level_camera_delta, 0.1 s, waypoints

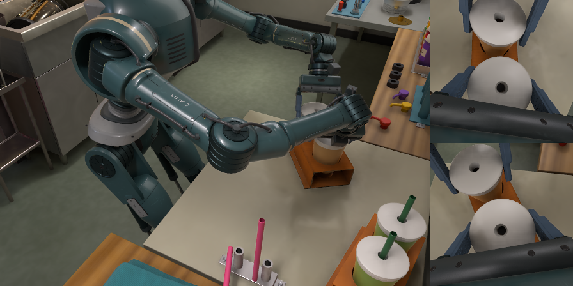R 310 632 791, 5 81 58, 100 0 -9, 93. L 293 629 880, -6 82 -57, -100 -1 9, 94. Base. Camera 1531, 0 63 77, 100 0 0

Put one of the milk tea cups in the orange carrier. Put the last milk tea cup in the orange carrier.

R500501500500500499517 L500500500500500500516 B499500500
